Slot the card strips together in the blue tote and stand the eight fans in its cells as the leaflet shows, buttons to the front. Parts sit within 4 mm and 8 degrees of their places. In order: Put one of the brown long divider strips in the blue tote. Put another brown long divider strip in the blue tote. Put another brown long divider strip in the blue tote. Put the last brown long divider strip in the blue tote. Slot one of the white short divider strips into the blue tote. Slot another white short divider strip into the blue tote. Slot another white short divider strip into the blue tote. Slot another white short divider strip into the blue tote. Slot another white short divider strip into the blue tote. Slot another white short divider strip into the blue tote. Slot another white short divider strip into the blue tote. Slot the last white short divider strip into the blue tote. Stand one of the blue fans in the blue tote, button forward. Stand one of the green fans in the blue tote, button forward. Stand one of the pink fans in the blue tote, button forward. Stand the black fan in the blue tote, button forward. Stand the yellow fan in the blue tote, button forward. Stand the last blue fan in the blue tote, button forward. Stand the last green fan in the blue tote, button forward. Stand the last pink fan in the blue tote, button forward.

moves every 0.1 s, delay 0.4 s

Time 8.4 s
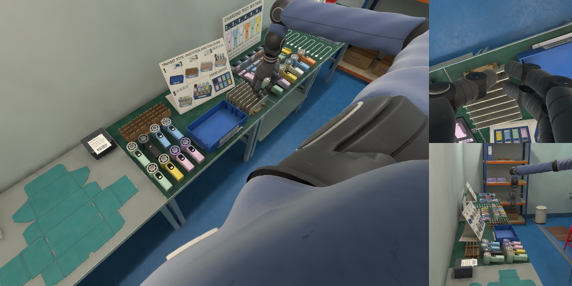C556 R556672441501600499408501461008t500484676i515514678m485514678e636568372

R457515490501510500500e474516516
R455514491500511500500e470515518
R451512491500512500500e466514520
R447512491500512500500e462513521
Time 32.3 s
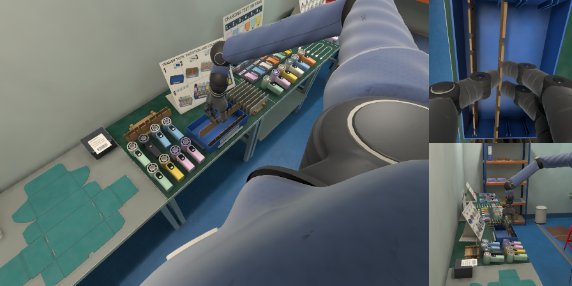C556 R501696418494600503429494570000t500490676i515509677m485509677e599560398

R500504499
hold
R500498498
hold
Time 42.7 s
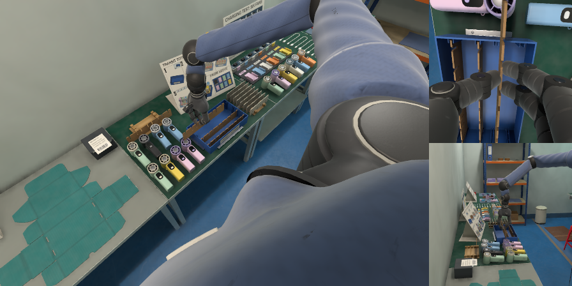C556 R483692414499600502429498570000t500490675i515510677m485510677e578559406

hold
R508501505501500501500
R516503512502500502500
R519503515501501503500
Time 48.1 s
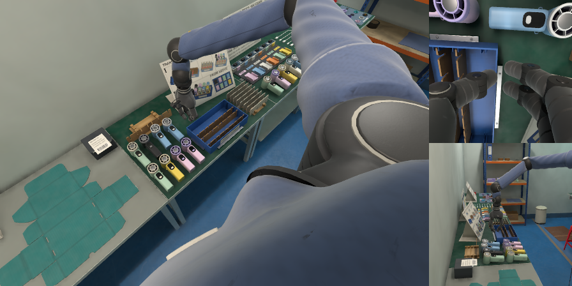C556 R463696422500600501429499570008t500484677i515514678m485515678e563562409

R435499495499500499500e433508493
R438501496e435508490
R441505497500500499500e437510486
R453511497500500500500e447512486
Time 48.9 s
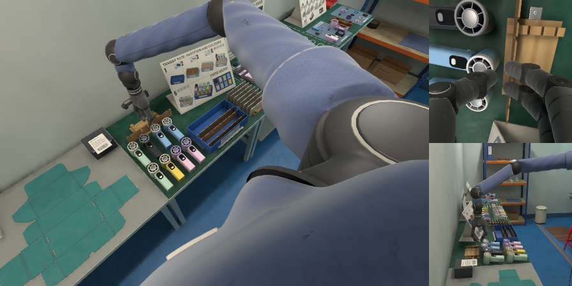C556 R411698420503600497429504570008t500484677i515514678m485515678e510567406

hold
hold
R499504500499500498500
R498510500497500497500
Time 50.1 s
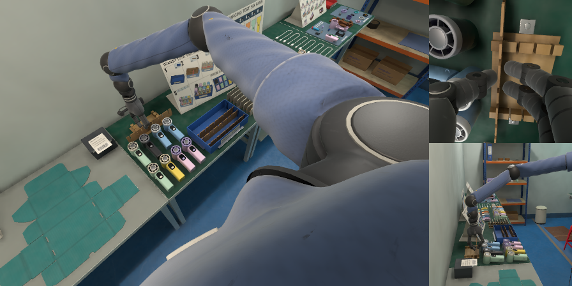C556 R405710420505600495429507570008t500484677i515514678m485515678e496575401

hold
Rt500505500i500495500m500495500
R501499498i500494500
R501498497t500506500i500494500m500494500
R501498497t500502499i500499499m500499499
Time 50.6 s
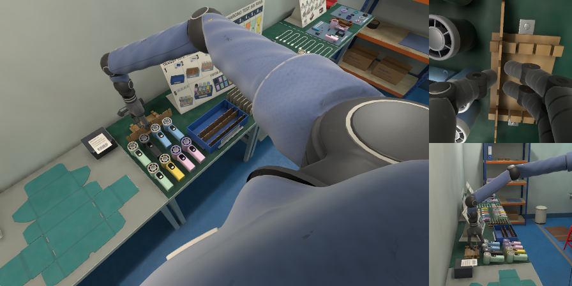C556 R405711420505600495429507570008t500484677i515514678m485515678e495576400

Rt500509496i500493497m500493497
R501497498t500517491i500486493m500487493
R500484499t500522488i500482491m500483492
R500469499
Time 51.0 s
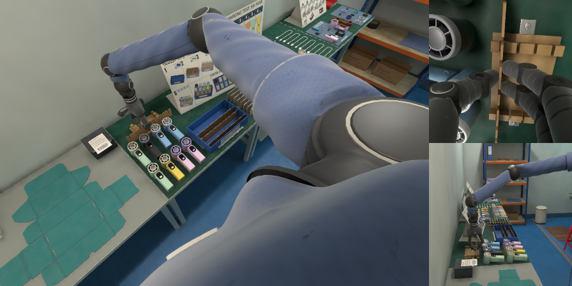C556 R405711420505600495429507570000t500488677i515510679m485511679e496576401

R505456494i500482492m500483492e512475508
R513453486501500501500e523473512
R526462473502500501500e538480513
R539478462502500502500e548491513
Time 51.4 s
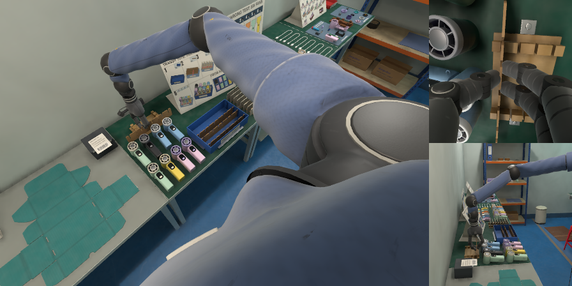C556 R406709420505600495429507570000t500490676i515509678m485510677e497575401

R547491459502500502500e554497511
R552498464502500502500e553502508
R557501478502500501500e558501506
R560502493501500501500e561499504
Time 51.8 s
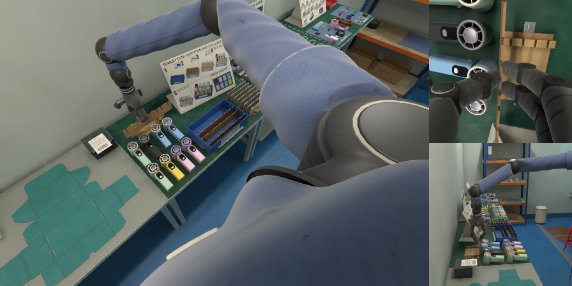C556 R411692415503600497429504570000t500490676i515509678m485510677e508564406

R560503510e560500501
R558502521e556497499
R557503528e553496497
R554502531e551496495
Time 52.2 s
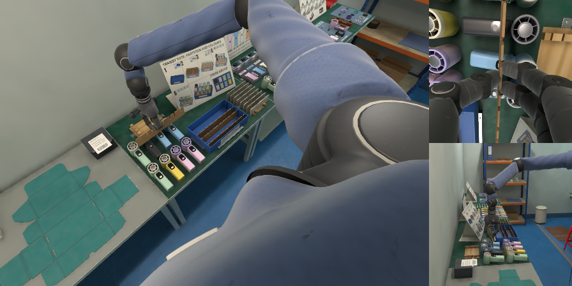C556 R431689402499600502429498570000t500490676i515509678m485510677e531563410

R550501531e548498493
R547501529e540497493
R539501523
R528500517
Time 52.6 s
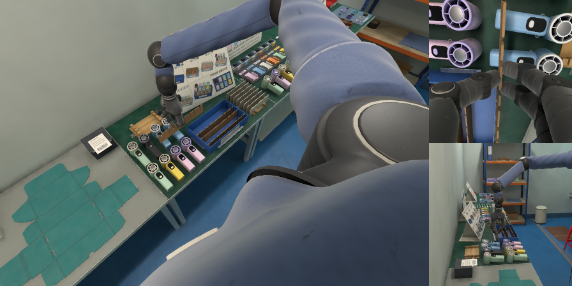C556 R456691409499600502429498570000t500490676i515509678m485510677e555561410

R515500508
R505499502
hold
hold
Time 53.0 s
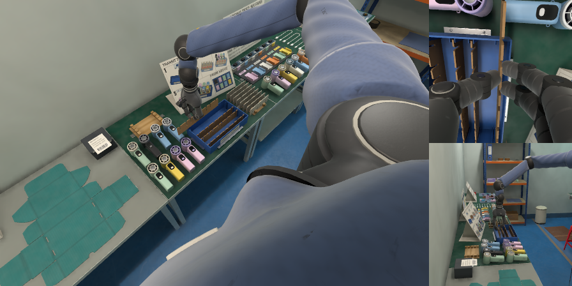C556 R475692422499600502429498570000t500490676i515509678m485510677e572560407

hold
hold
R508499506501500502500
R515501513501501504500
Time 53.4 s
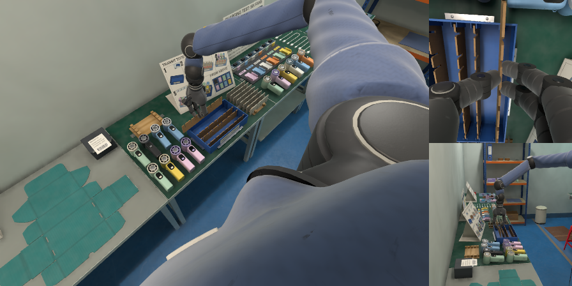C556 R479693424499600502429498570000t500490676i515509678m485510677e575560407

R519502515
R515502513500500502500
R510501509
R505500505500500501500
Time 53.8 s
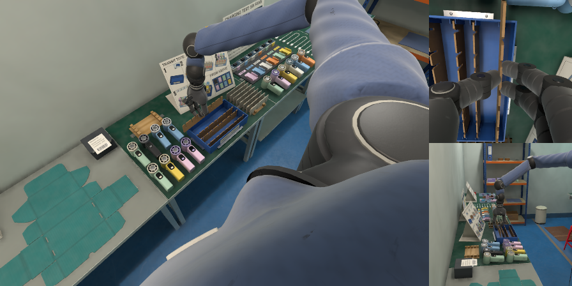C556 R481693426498600502429497570000t500490676i515509678m485510677e577560406

R501499501
hold
hold
hold
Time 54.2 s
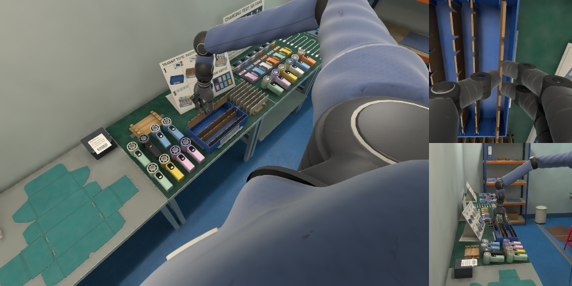C556 R486694431495600502429495571000t500490676i515509678m485510677e583560404

R501502499e497500501
R501505499
R502504500
R502501501
R501501500501500499500
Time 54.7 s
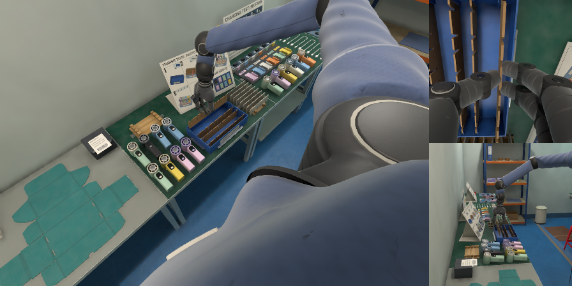C556 R486694432494600502430494571000t500490676i515509678m485510677e584560404

R499503498502500498500
R499505497
R499506497
R500504498
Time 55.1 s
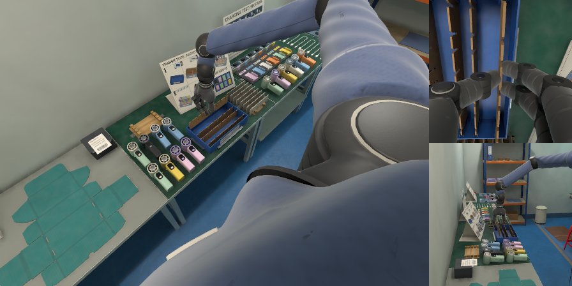C556 R487696432494600502430495571000t500490676i515509678m485510677e584560404

hold
hold
hold
hold
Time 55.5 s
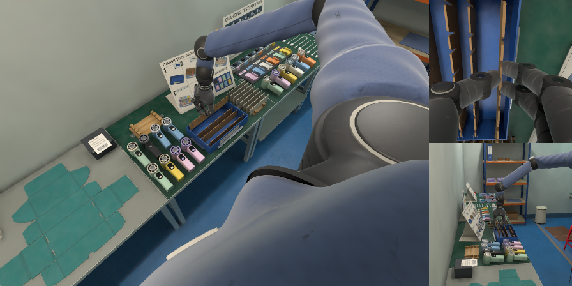C556 R487699432496600504429495571000t500490676i515509678m485510677e582562404

hold
hold
R499498499
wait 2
R500498498
Rt500520490i500482491
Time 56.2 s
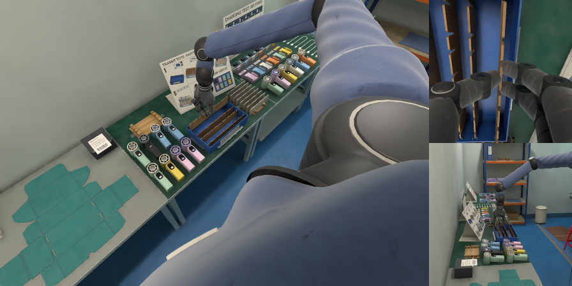C556 R487699432496600504429495571000t500490676i515509678m485510677e582562404

R500501498
R500506498
R500511498
R500513499
R500512499
R500511498
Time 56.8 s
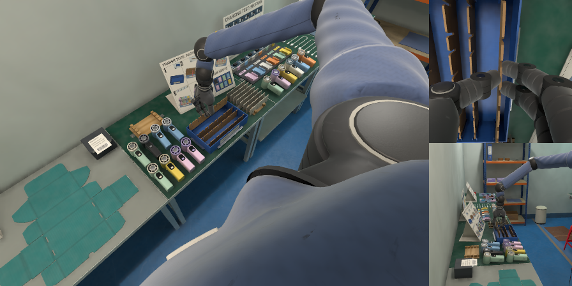C556 R486700432496600504429495571000t500490676i515509678m485510677e582562405

R500507498
hold
hold
hold
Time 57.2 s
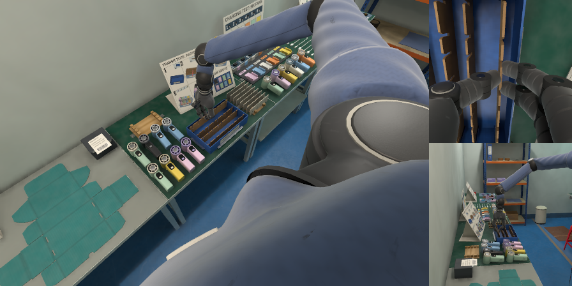C556 R486706432496600503430495571000t500490676i515509678m485510677e580565405

Rt500510496i500491496m500491496
Rt500499500i500499500m500499500
Rt500499500i500501500m500501500
Rt500498500i500503500m500503500
Rt500498499
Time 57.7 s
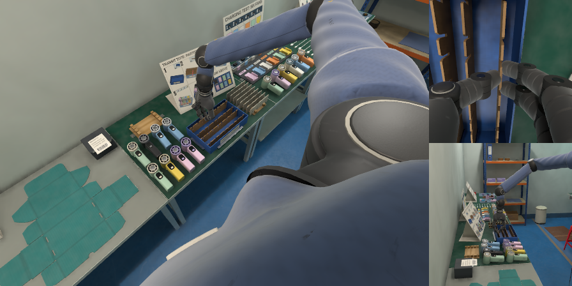C556 R486708432496600504430495571000t500490676i515509678m485510677e580566405

Rm500502500
Rm500501500
Rt500499501i500502500m500501500
R500494498499500499500t500499501m500501500e495497502
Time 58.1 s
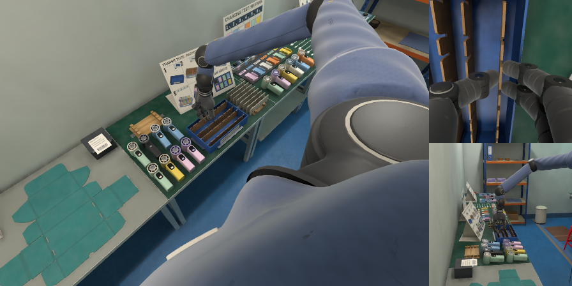C556 R486708432496600504429495571002t500487676i515512678m485512678e580566404

R501487497497499497500t500499501e490493504
R502484496497499496500t500499500
R505488493
R506497493
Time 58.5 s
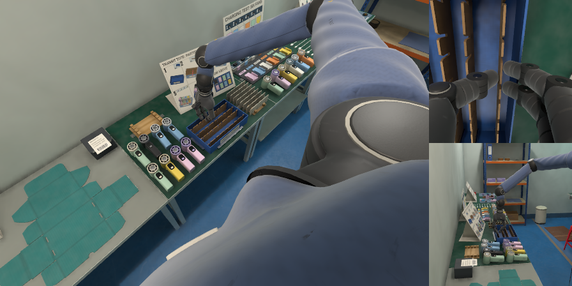C556 R487707432496600504429495571005t500485676i515513678m485513678e580566405

R505507495
R501511497
R500508498
R498496501501500501500
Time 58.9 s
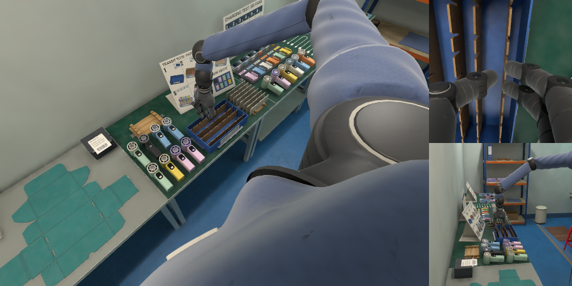C556 R488703430500600500429500570007t500484676i515514678m485514678e579563405

R497479505502500502500
R502468515502501502500
R513469530501501502500e514487497
R526478544e511487498
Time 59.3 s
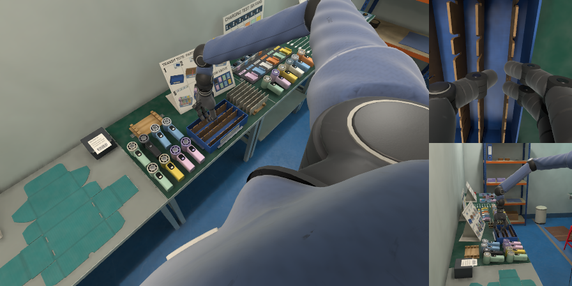C556 R489707429500600500429500570007t500484676i515514678m485514678e578565405

R533490552499500499500
R536497554499500498500
R537499554499500498500
R538498554499500498500e489501504
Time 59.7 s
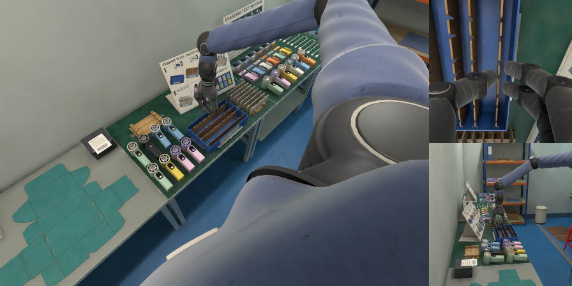C556 R492696439497600502429496571007t500484676i515514678m485514678e584561404

R538497553499499497500e484502504
R536499551e479503506
R534504548500500498500
R528510540500500498500
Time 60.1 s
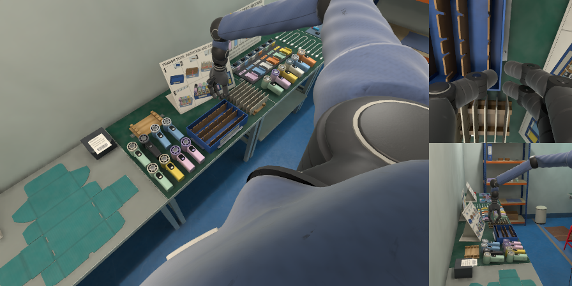C556 R507695462499600500429499571007t500484676i515514678m485514678e585559403

R518518526
R509517512
R503508503
hold
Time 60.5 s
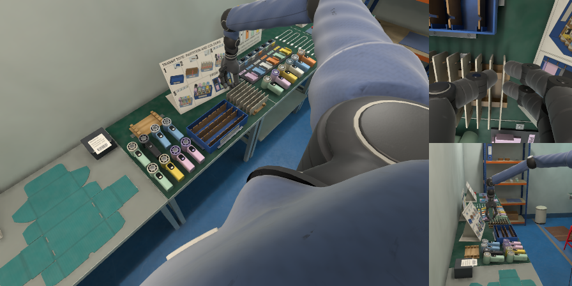C556 R522697484501600497429503570007t500484676i515514678m485514678e578559406

hold
hold
hold
hold
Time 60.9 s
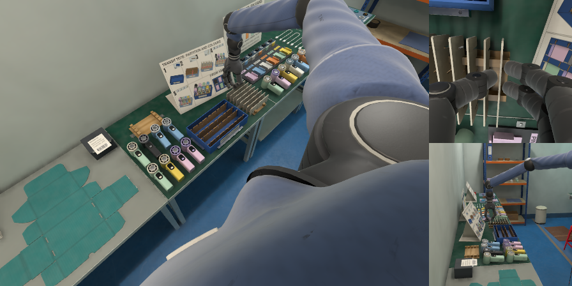C556 R526703489502600497429503570007t500484676i515514678m485514678e572564406

R499499498
hold
hold
hold
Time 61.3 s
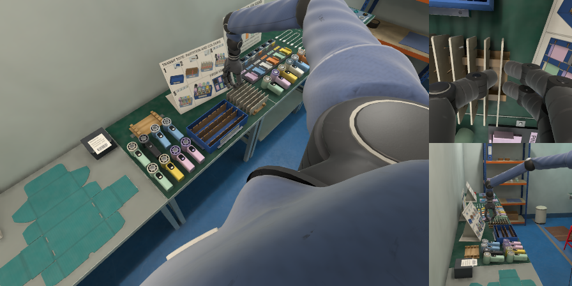C556 R525703489502600498429503570007t500484676i515514678m485514678e572564407

R499505499499500498500
R498512500498500497500
R497514500
R500511499
R500509498
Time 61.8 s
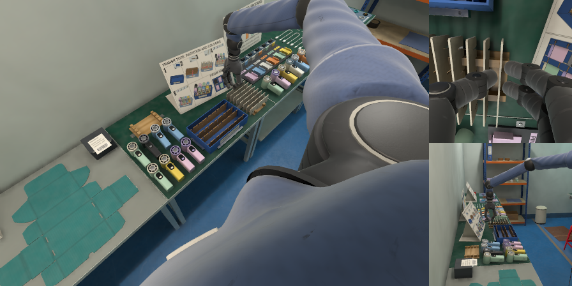C556 R525703489502600498429503570007t500484676i515514678m485514678e572564407

R499506499500500500500
R499502499
hold
hold
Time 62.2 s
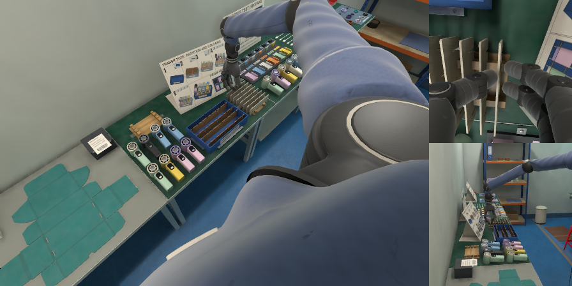C556 R525709489505600496429507570007t500484676i515514678m485514678e566568407

Rt500504500i500496500m500496500
R501498497i500495500
Rt500502500i500495500m500496500
R501498497t500498500i500495500m500495500
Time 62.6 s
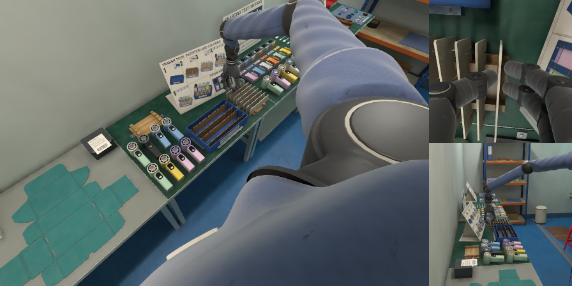C556 R524711489505600495429507570007t500484676i515514678m485514678e563570407

Rt500504499i500497499m500497499
R501495498t500514494i500492496m500492496
R500483499t500523489i500487493m500488493
R499468498500499500500t500522488i500484492m500485492e502485502
